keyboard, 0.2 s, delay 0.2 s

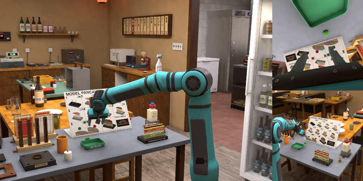R -235 530 1713, -20 78 60, -94 2 -33, 69. Base. Camera 645, 0 19 98, 100 -1 0

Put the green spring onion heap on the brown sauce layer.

> a3 f16 s2 q2
